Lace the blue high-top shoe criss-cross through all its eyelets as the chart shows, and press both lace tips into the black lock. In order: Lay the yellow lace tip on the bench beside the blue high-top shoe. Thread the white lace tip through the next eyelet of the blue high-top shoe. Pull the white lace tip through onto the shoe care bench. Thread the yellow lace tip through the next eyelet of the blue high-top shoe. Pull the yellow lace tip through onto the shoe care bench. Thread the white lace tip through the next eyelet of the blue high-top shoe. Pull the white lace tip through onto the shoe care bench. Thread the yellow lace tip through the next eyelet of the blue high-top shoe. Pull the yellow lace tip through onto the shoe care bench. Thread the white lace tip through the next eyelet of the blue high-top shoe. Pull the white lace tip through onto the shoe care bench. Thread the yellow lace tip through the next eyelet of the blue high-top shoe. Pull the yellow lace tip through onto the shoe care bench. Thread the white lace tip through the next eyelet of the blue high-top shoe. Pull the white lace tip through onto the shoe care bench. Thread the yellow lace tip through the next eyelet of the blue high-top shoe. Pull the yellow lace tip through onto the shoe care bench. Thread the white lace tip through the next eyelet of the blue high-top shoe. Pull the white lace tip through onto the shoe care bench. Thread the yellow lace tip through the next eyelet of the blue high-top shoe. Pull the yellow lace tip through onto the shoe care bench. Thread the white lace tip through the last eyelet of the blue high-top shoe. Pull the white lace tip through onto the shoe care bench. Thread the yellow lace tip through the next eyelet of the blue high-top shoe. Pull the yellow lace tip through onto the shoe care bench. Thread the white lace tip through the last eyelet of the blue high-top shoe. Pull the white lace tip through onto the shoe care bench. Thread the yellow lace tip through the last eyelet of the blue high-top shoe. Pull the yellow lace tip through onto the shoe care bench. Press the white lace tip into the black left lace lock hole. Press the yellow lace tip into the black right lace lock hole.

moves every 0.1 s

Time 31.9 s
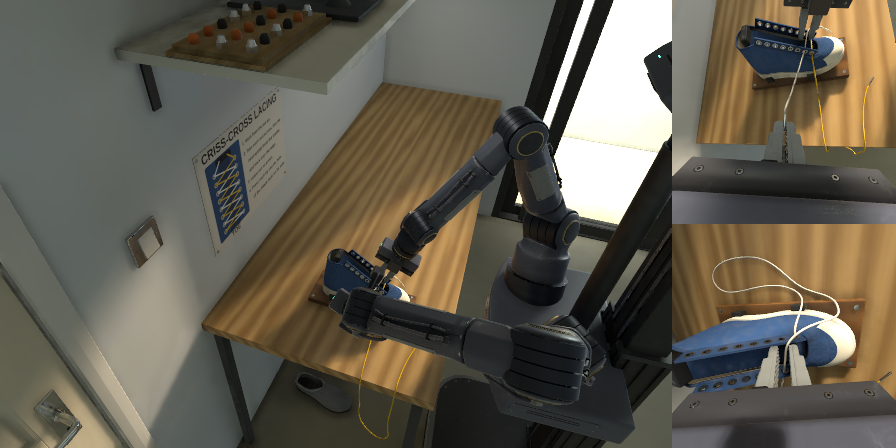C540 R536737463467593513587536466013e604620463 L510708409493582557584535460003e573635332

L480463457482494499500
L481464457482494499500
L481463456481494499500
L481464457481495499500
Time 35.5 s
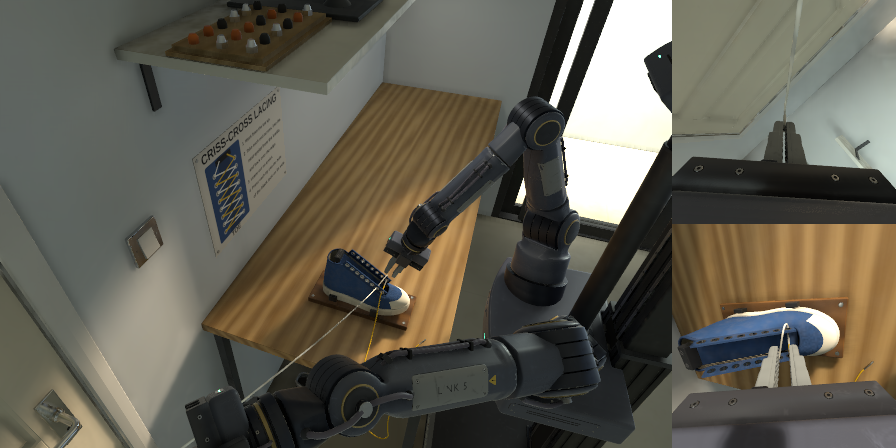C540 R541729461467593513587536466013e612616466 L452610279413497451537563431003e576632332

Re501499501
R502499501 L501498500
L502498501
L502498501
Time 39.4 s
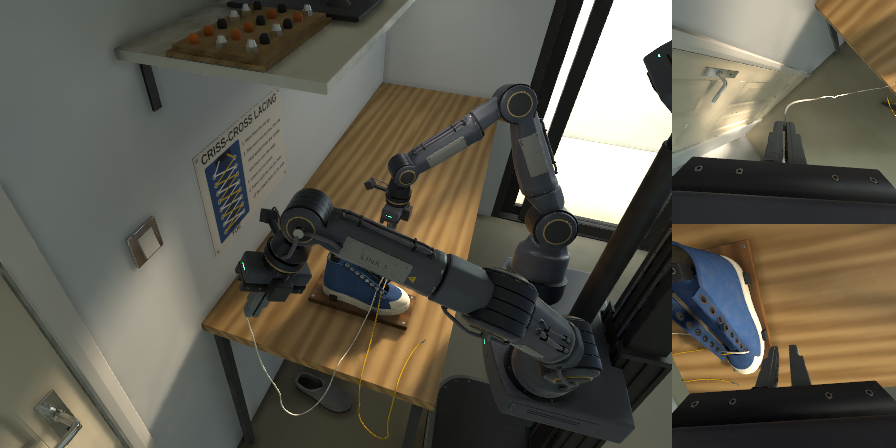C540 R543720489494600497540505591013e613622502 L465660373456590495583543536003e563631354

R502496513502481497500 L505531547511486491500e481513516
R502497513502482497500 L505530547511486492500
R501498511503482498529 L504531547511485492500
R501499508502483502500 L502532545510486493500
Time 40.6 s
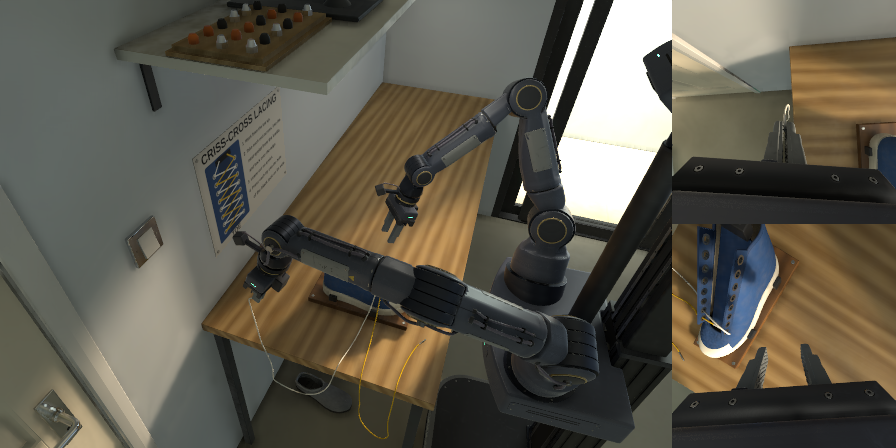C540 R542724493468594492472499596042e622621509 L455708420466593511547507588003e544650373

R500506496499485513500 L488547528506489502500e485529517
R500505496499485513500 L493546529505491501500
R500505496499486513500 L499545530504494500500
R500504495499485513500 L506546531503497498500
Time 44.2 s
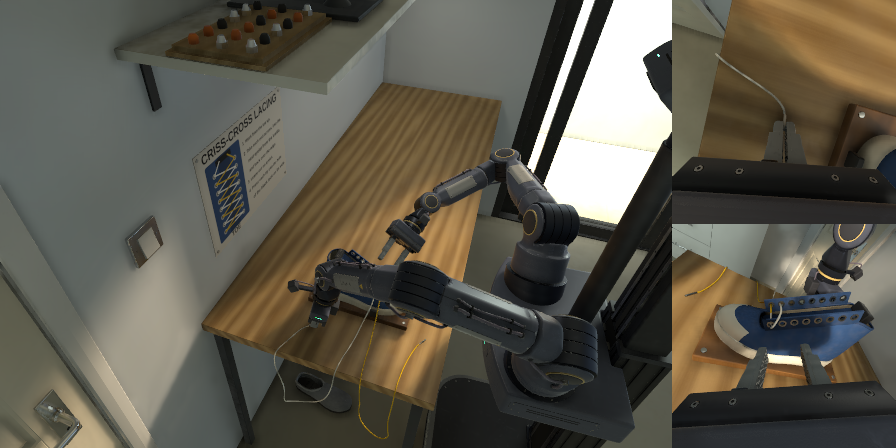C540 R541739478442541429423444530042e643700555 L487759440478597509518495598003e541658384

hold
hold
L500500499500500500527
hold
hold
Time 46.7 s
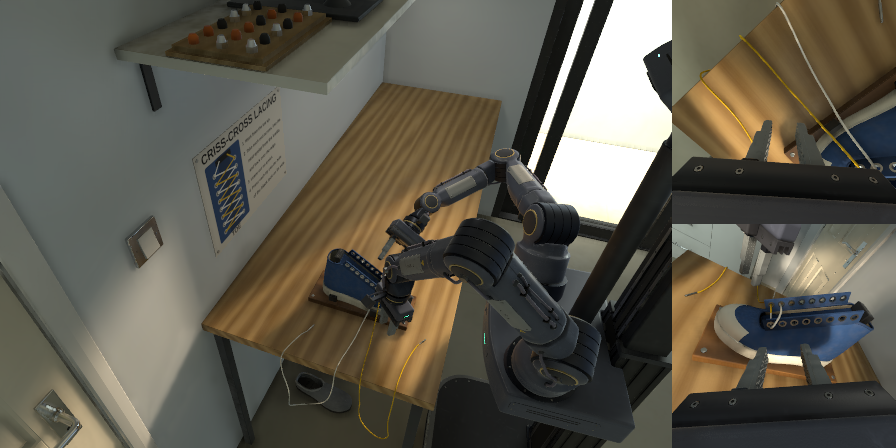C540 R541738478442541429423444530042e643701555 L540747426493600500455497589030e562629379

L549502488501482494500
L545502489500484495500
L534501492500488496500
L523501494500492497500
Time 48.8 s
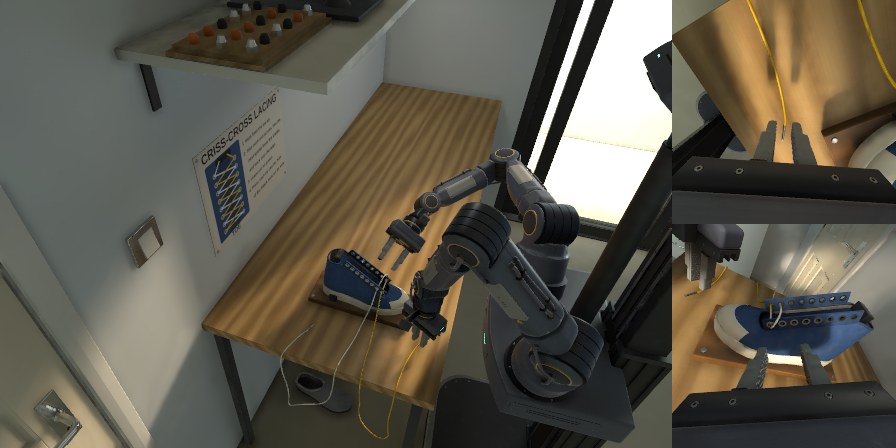C540 R541738478442541430423444531042e643700555 L560760425500600500437500578018e563630391

L502513501
L501507500
L500504499
hold
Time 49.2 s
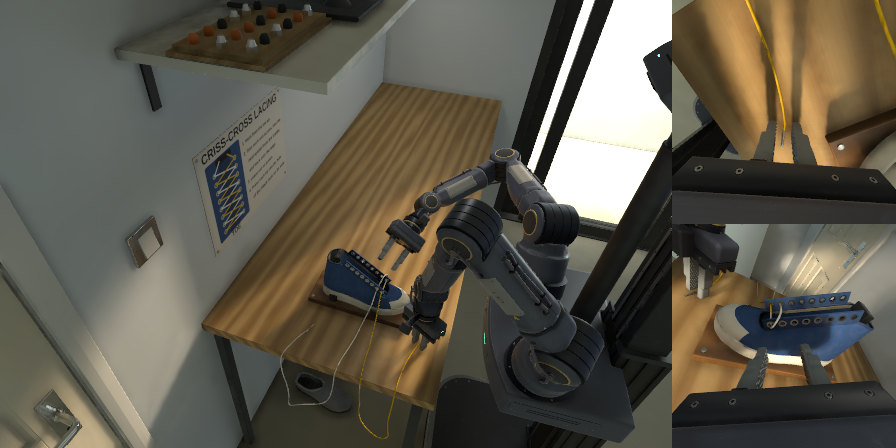C540 R541738478442541429423444531042e643700555 L560764425500600500437500578018e562632396

hold
hold
L501500499500500500494
hold
hold
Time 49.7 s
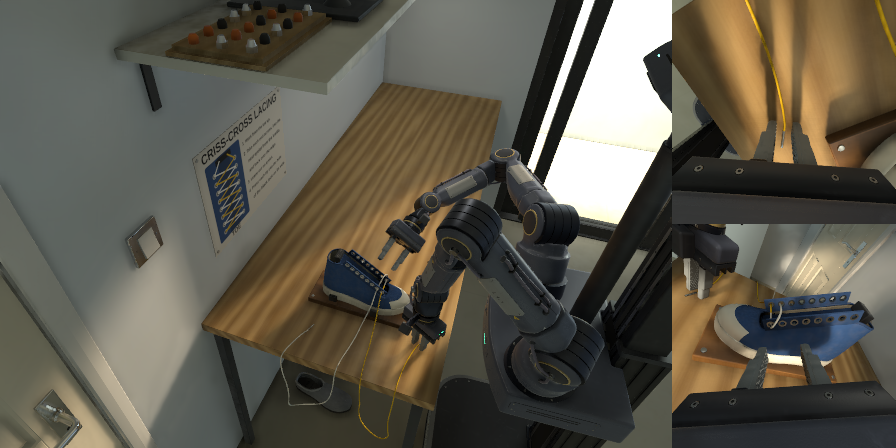C540 R541738478442541429423444531042e643701555 L560764425500600500437500578014e562632396

L501500499500500500495
hold
L501500499500500500497
hold
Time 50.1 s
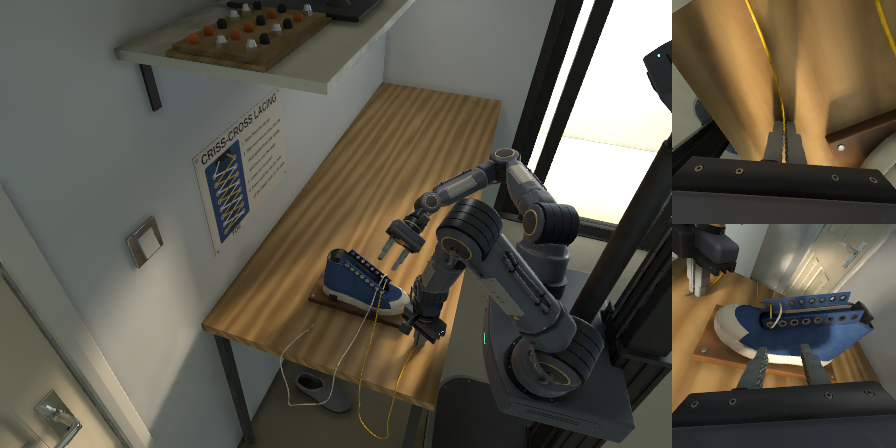C540 R541739478442541429423444531042e643701555 L560764425500600500437500578003e562632396

L500501499500500500497
L500500499
hold
L501500499501500500504
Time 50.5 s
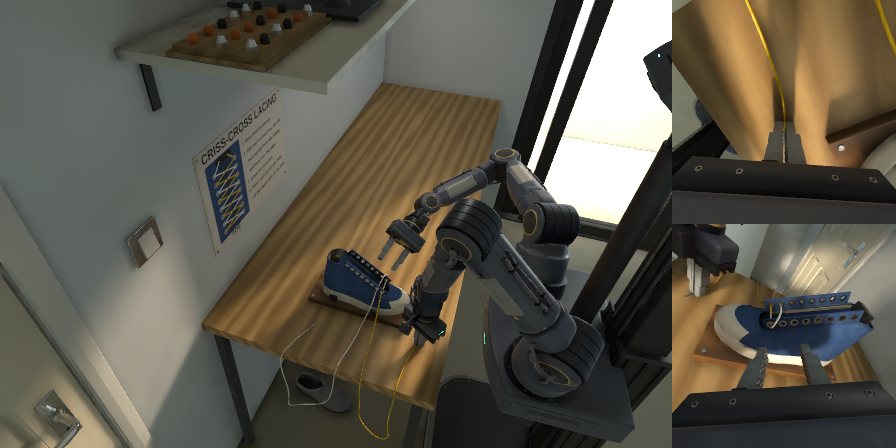C540 R541739478442541429423444531042e643701555 L560764425500600500437500578002e562632396

hold
hold
hold
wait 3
L500494499
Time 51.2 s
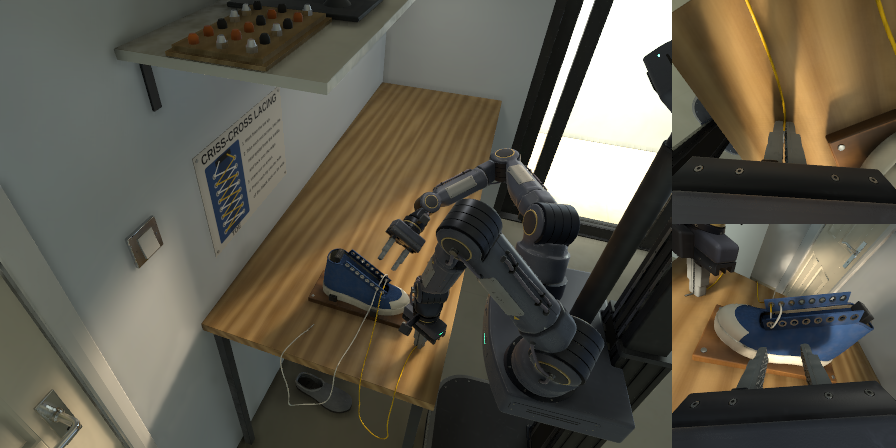C540 R541739478442541429423444531042e643701555 L560764425500600500437500578003e562632396

L500488499
L498478500500499501500
L496472501501498502500
L490466504502495503500e513483473
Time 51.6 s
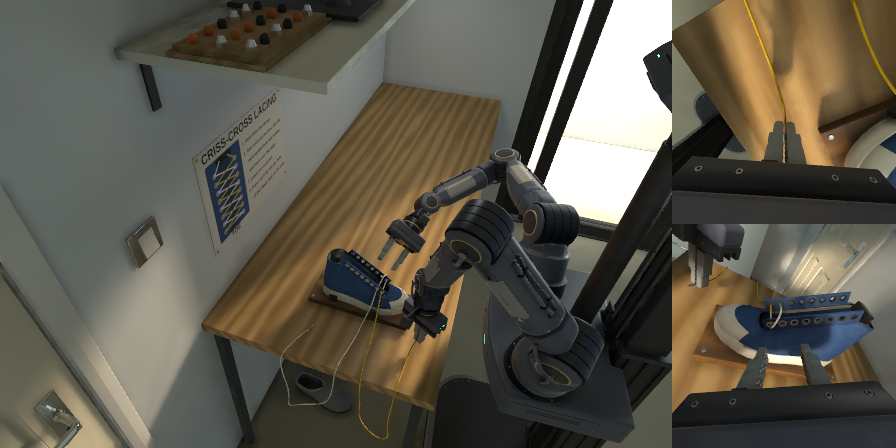C540 R541738478442541429423444531042e643701555 L559756426499600501436498577003e565628390

L484465507504491505500e514484475
L477467510505488507500e516486482
L472470512506486508500
L470472513506485508500
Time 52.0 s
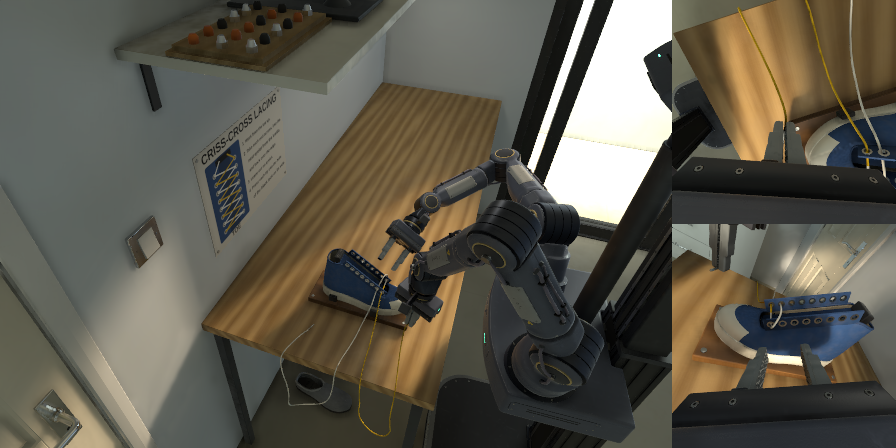C540 R541739478442541429423444531042e643701555 L551743430490599506426488566003e572622381

L470472514507484509500
L471472513507484509500
L472473513506485509500
L474477515505487508500
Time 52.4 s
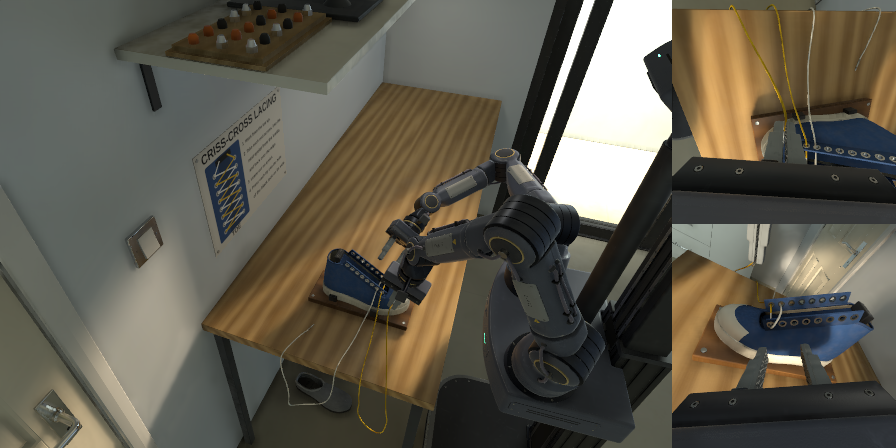C540 R541738478442541429423444531042e643701555 L539732436476596511416474547003e577618381

L478482519505489508500
L487491524503492506500
L494498529502495504500
L500506532
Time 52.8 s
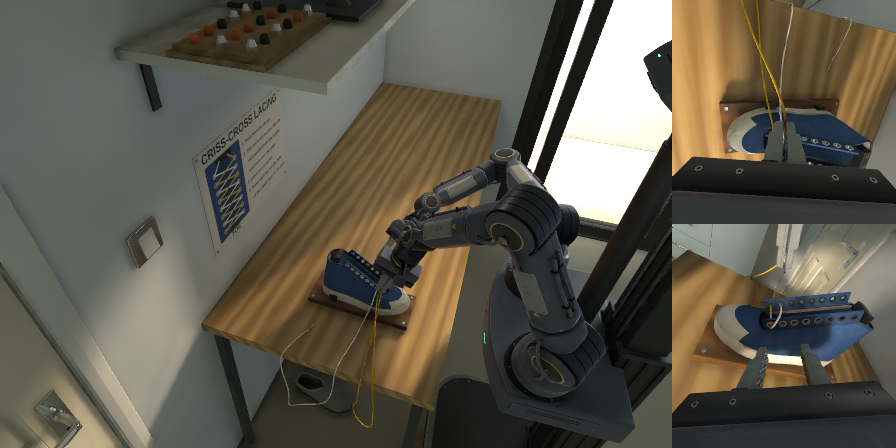C540 R541738478442541429423444531042e643700555 L532727446467594512413465534003e579618388

L503510533
L504510528501500500500
L504507521
L502504513e495506510
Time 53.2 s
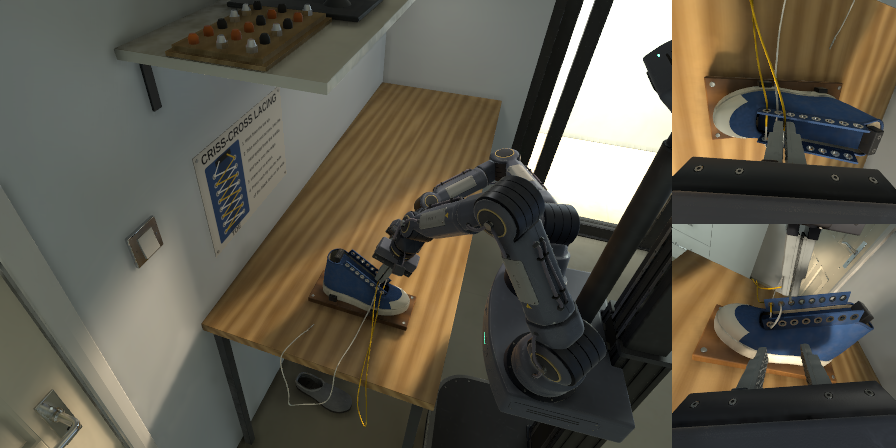C540 R541739478442541429423444531042e643700555 L533731458466593513413464534003e578622399

L501503506
hold
L501500500
hold
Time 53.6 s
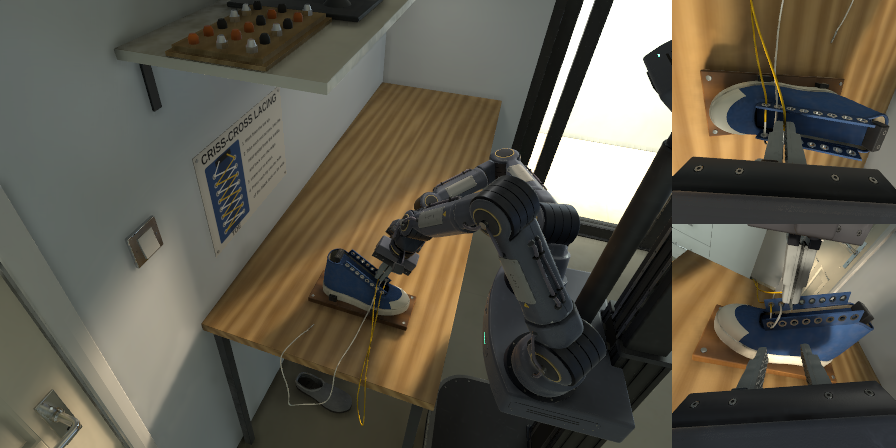C540 R541739478442541429423444530042e643700555 L533732459466593513413464534003e577623400

hold
hold
hold
hold
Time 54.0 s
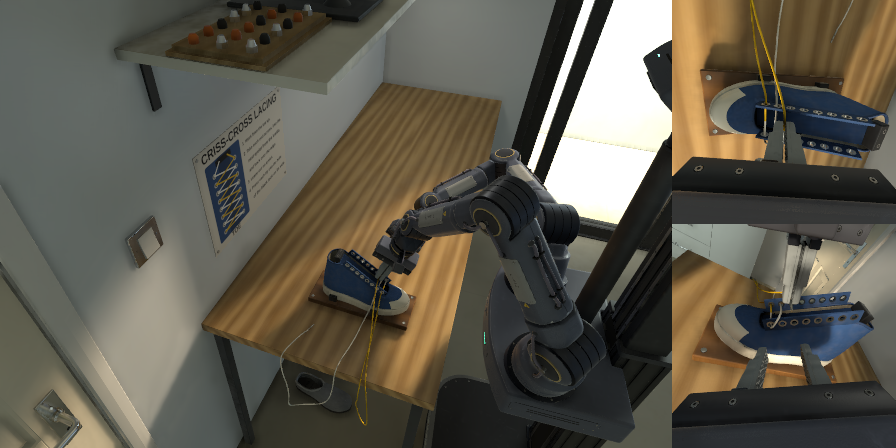C540 R541738478442541429423444531042e643700555 L533732460466593513413464534003e577623400

R501499499500500500494 L500501498
L499502498
L497505499
L496507499
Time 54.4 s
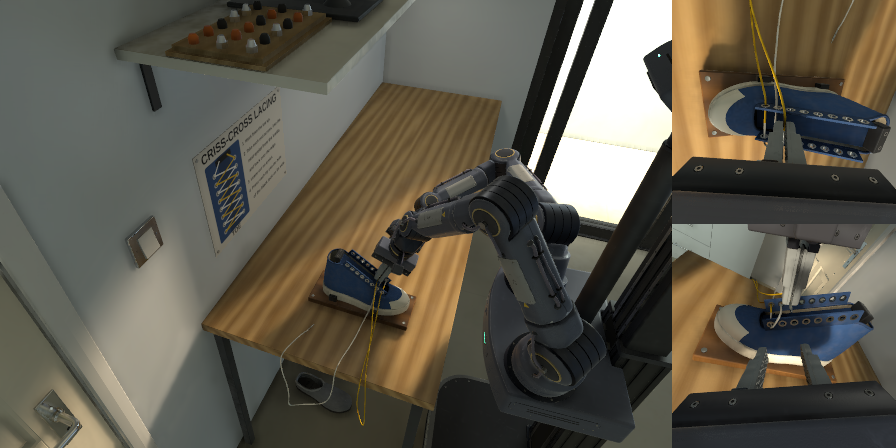C540 R541738478442541429423444531042e643700555 L533733459467593513413464534003e576623401

L497509498
R500499499501500500494 L499508498
L503508497
R501499498500500500494 L505506497
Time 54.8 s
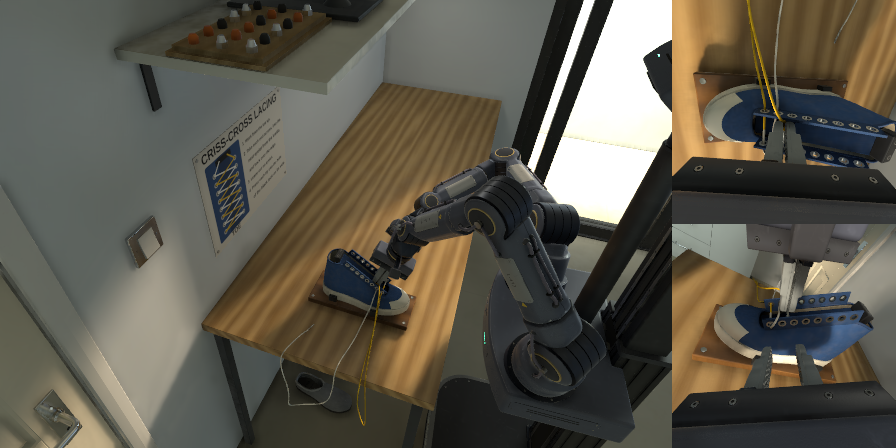C540 R541738478442542430423444530030e643700555 L532737459466593513413464534003e575625403

L505504497
R500499498500500500494 L503502498
R499499496
R497500491500499500495 L501500499
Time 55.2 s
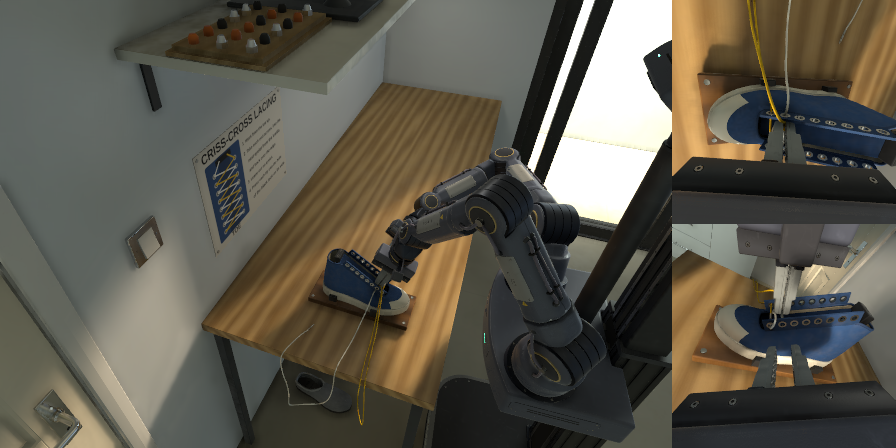C540 R540738478442542430423444530018e642700555 L533738459466593513413464534003e576625404

R495500485 L501500500
R494499482 L502499501
R494499482 L502499503
R496499485 L503499506
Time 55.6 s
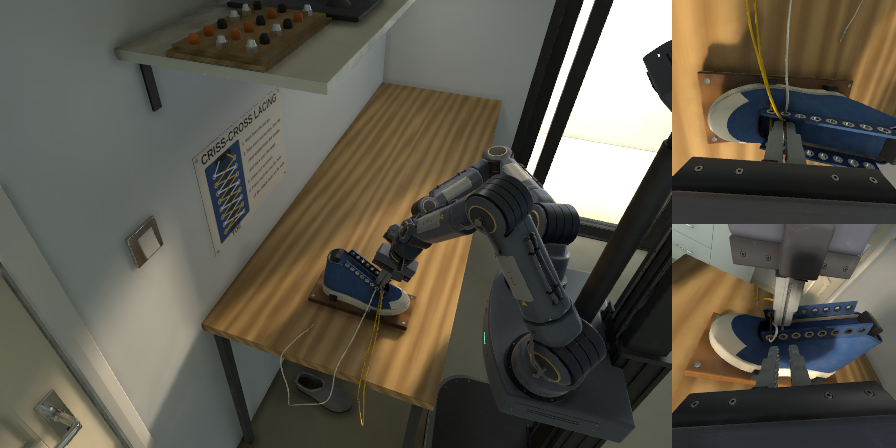C540 R538739471443541429422444530013e636698554 L533738459466593513413464534003e576625405

R497499490 L504500507
R498499493 L504499507
L503499505
R500499497 L502499503
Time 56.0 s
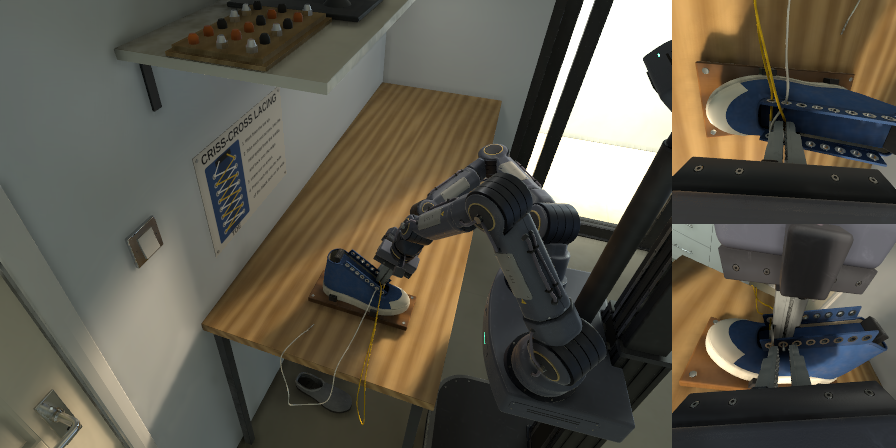C540 R537739469443542429422444530013e633696554 L535738463466593513413464534003e577626407

hold
hold
R500499497500500500496
hold
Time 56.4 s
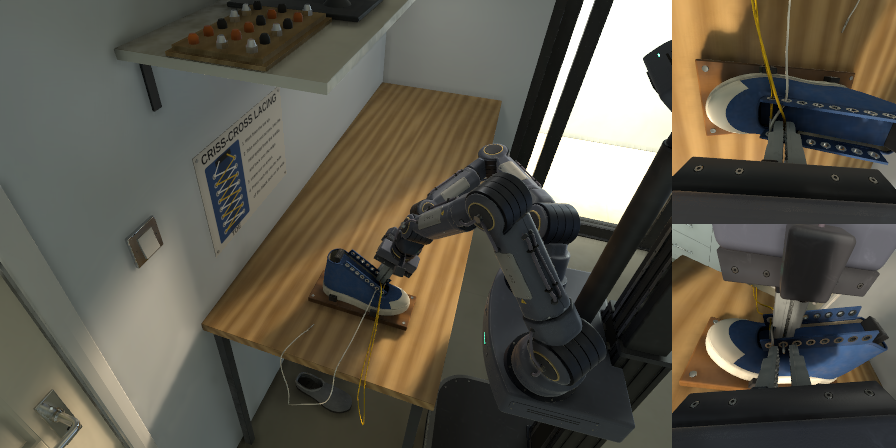C540 R537739469443542429422444530013e633696554 L535738463466593513413464534003e577626407

R500499497500500501496
hold
R501499498500500500497
R501499498500500500497
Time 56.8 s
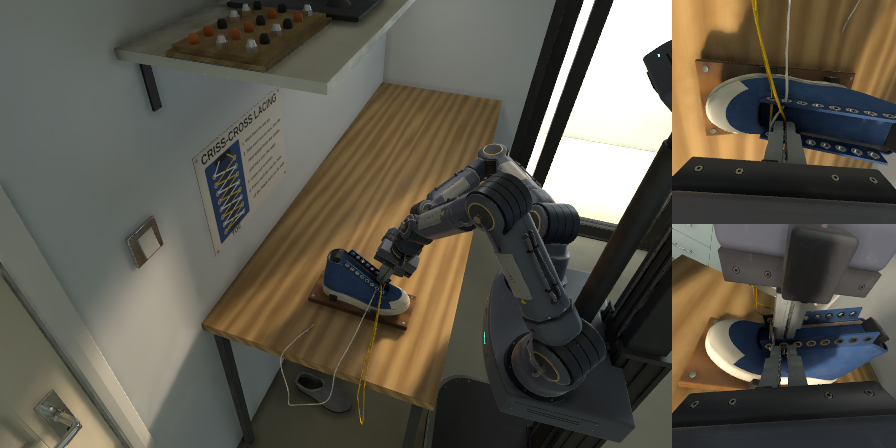C540 R537739469443542429422444530007e633696554 L535738463466593513413464534003e577626407

R500499498
hold
hold
R501499499500500500497
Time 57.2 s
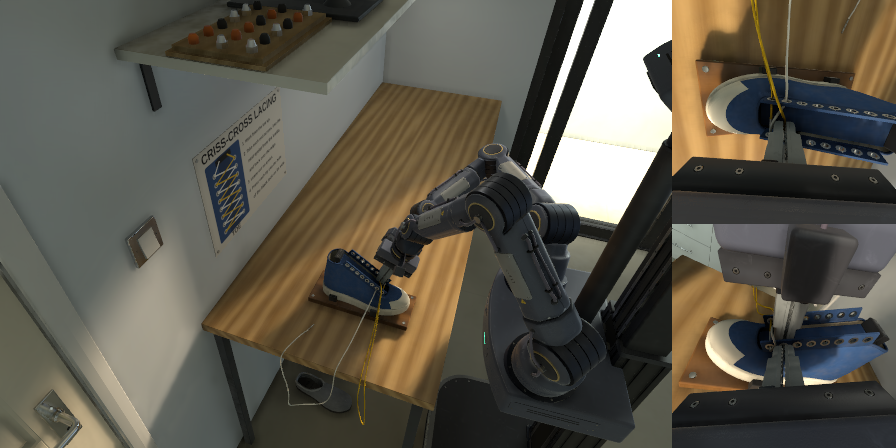C540 R537739469443542429423444530003e632696554 L535738463466593513413464534003e577626407

hold
hold
R500499498500500500504
hold
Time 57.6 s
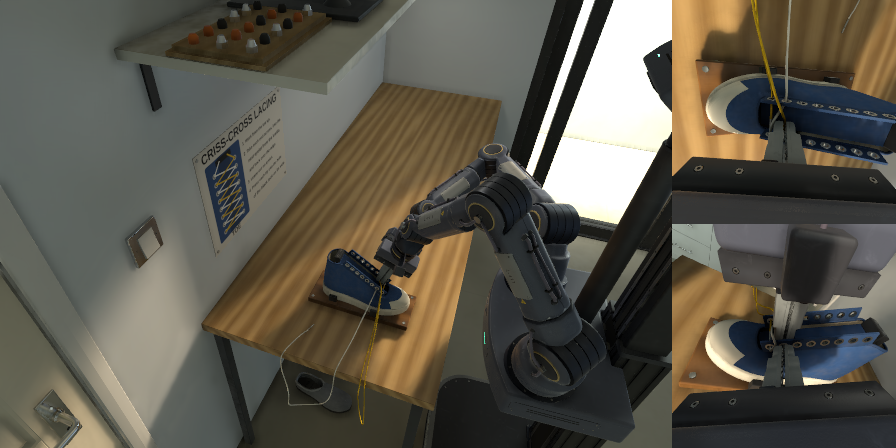C540 R537738469443542429423444530002e632696554 L535738463466593513413464534003e577626407

hold
hold
L501500499500500500510
hold
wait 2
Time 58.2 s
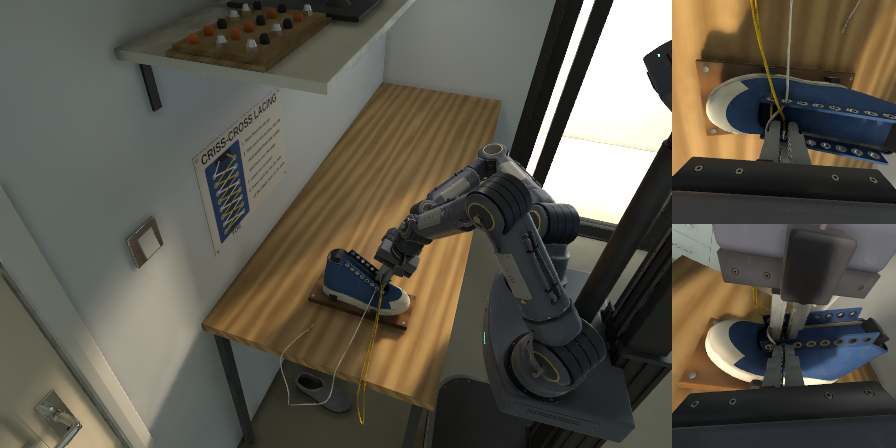C540 R537738469443542429422444530003e632696554 L535738463467593513413464534013e577626407

R501499499
R501500501 L500498496
R502499504 L499497493
R505499510 L498497489
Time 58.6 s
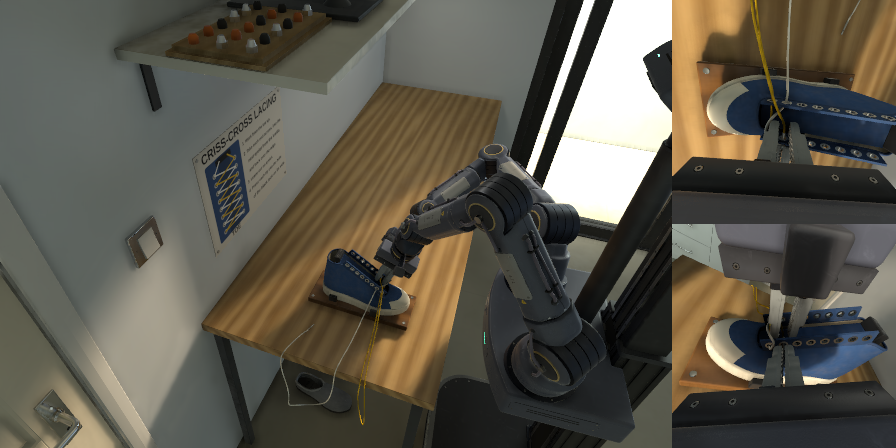C540 R537738469443541429423444530003e633696554 L535738462467593513413464534013e577625406

R508497515501500499500e517506502 L498497487
R511492521503501497500 L498497488
R514486526505502495500 L498497491
R518478531508503492500 L500498495
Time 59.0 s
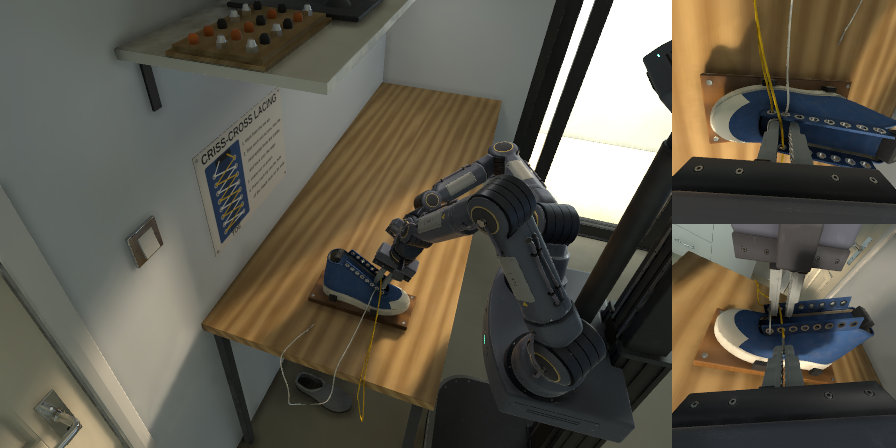C540 R541736478444546432421446529003e641693555 L533737458467593513413464534013e577624403

R521472535510504489500
R522467536511504488500
R523466537511504487500 L500500497
R523466537511504487500
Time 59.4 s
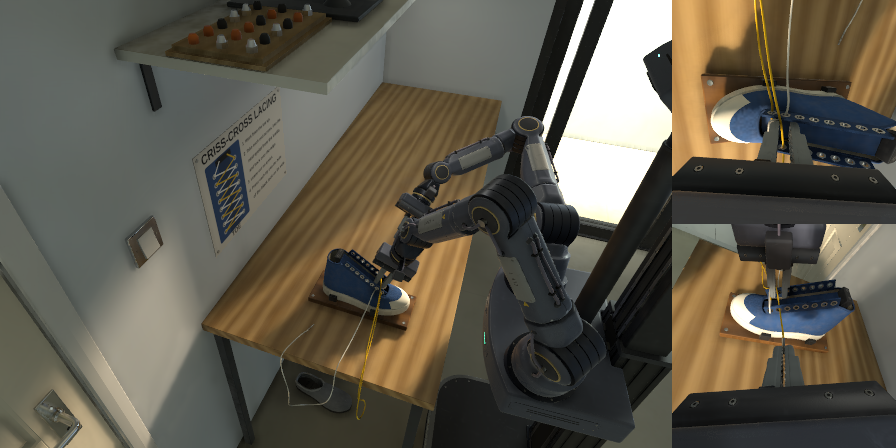C540 R550723493449564443414456527003e652669552 L534737458467593513413464534013e577624403

R524465539512505487500
R524465538512505487500
R524465538511504487500
R524464539511504487500
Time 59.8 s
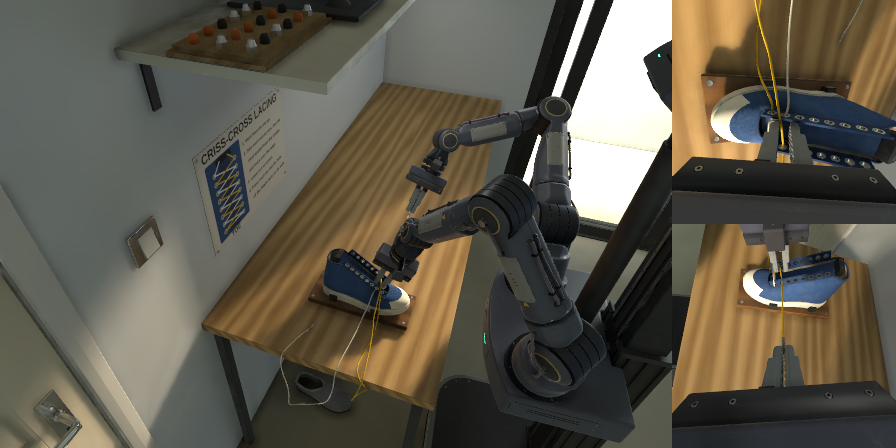C540 R560709509459581458409468526003e661649542 L534737458467593513413464534013e577624403

R525463540512505486500
R525464539512505486500e504470477
R525464538512505487500e501475479
R525464539512504487500
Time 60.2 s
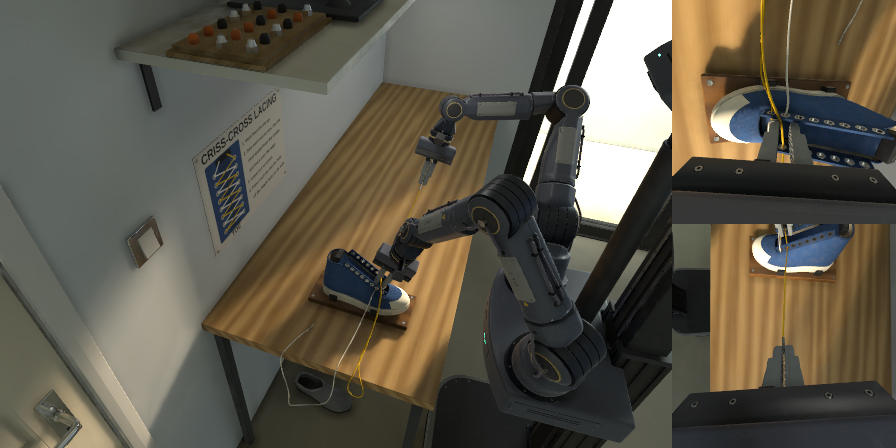C540 R570695525473593474406481529003e664637532 L534737458467593513413464534013e577624403

R526462541512505486500
R526463540512505486500
R526463540512505487500
R526464539513504489500
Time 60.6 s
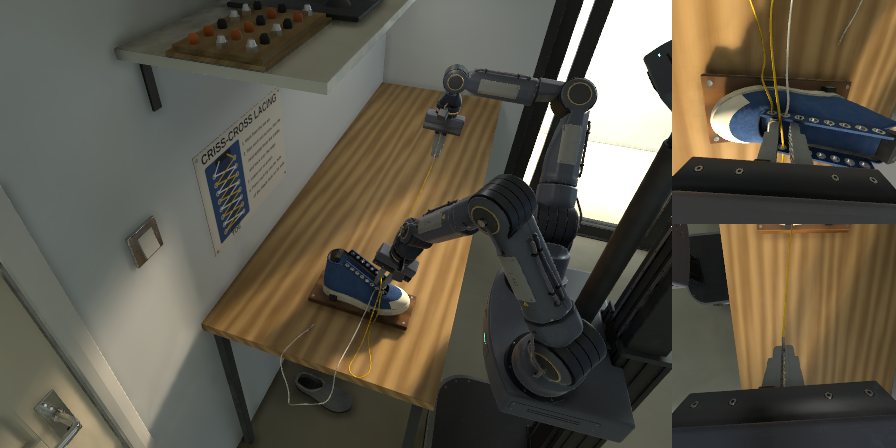C540 R580680542490599491406493533003e661628524 L534737458467593513413464534013e577624403

R527463541515503491500
R527465541516502494500
R527466542517502497500e505489483
R528466543518501500500e509489481
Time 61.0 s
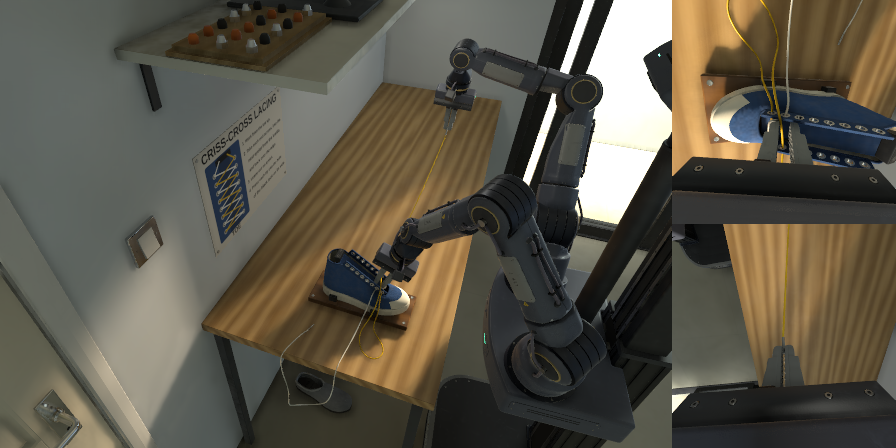C540 R591666559499599512407495535003e661623517 L534737458467593513413464534013e577624403

R529466543519500501500e511491481
R528466542520500501500e511495486
R527466542520500501500e512499493
R527465542520500501500e516506503
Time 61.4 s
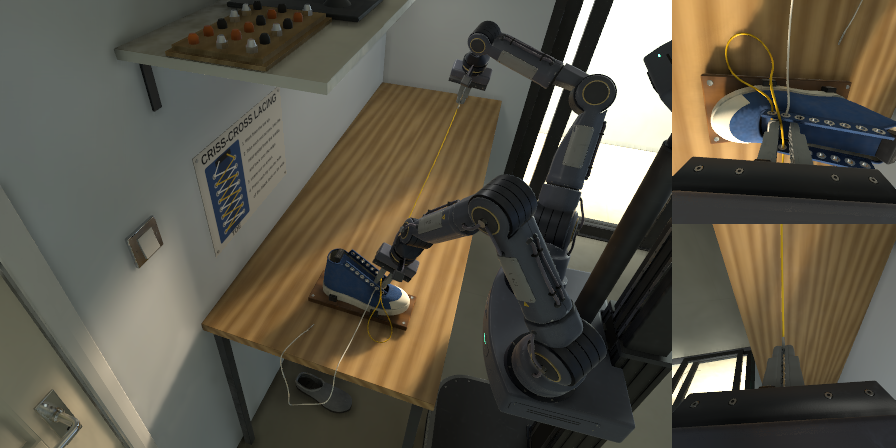C540 R603652577498592538407484532003e666621511 L534737458467593513413464534013e577624403

R528465542519500501500e518511511
R528465542519500501500e518516516
R528465541519500501500e515513512
R527465541520500501500e513513510
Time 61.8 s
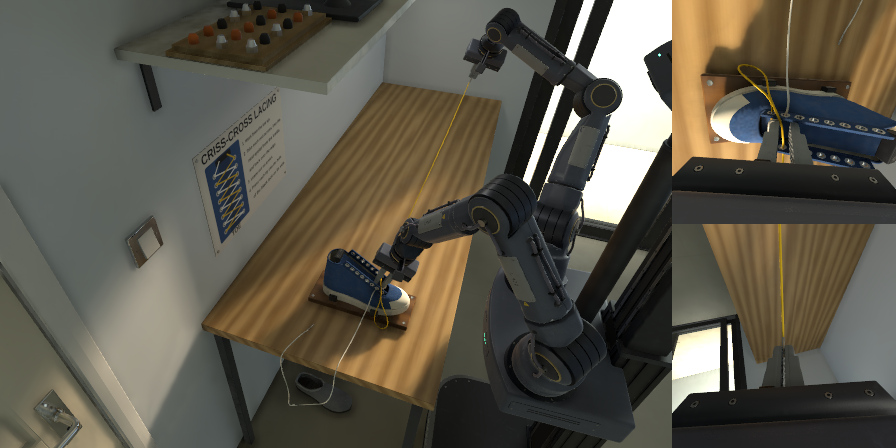C540 R614638594496579561407475527003e672626516 L534737458467593513413464534013e577624403

R528463542520500502500e512513510
R528463541520500502500e510511509
R527464540519500502500e508507506 L500499497
R526465539518500501500e504505505 L501497497
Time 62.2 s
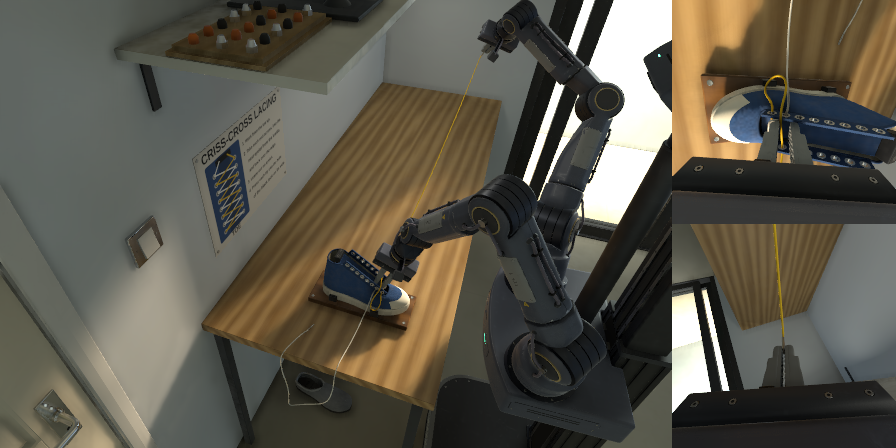C540 R625624611495561579407467519003e677630519 L534737458467593513413464534013e577624403

R525466538517500501500e500505507 L503495496
R523469533513500501500e495505509 L506491495
R520474528509500501500 L509486494
R515479523 L510484495
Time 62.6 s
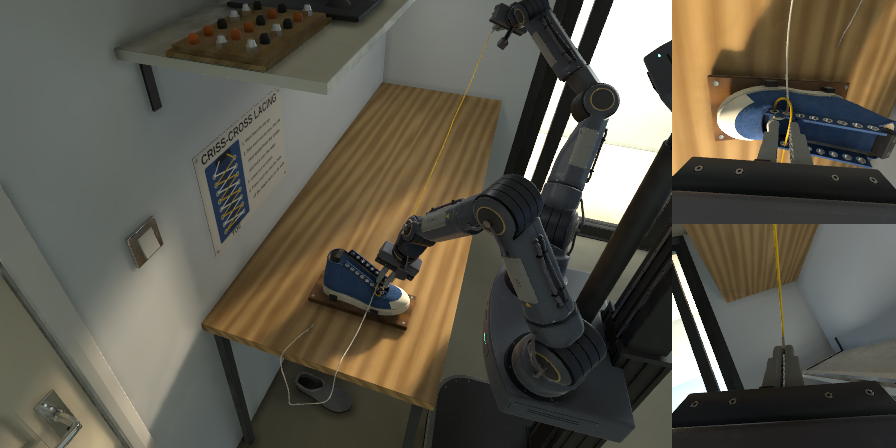C540 R634612625494545589408464513003e675632522 L536733457467593513413464534013e579622400

R512484519 L510485496
R508488512 L508489497
R505492506 L505492498
R503496501 L503496498
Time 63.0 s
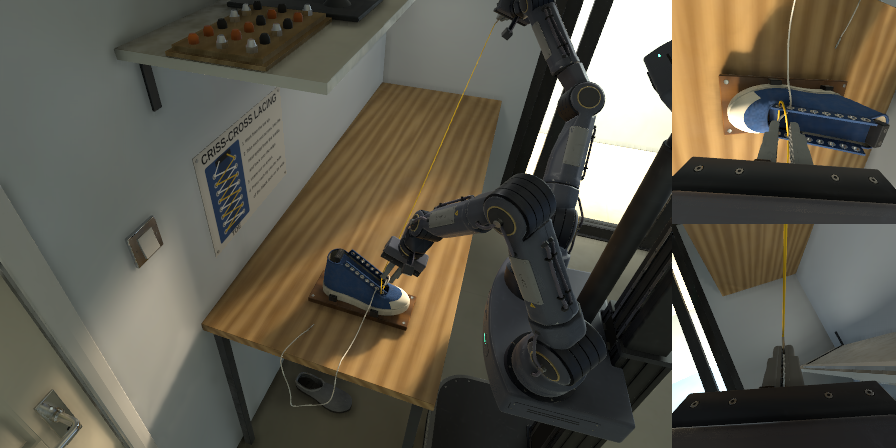C540 R638607632494544589408463512003e668632526 L538729456467593513413464534013e581619397

hold
hold
hold
hold
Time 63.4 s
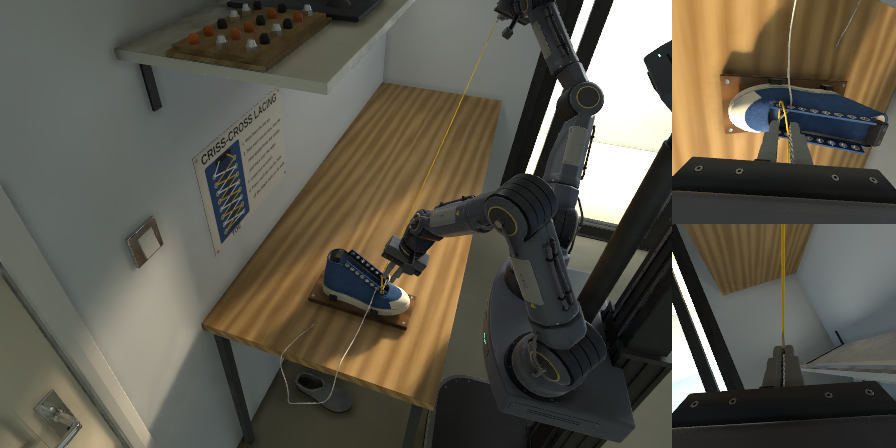C540 R638607632495544590408463513003e668632526 L539729455467593513413464534013e581619396

hold
R501498498
hold
hold
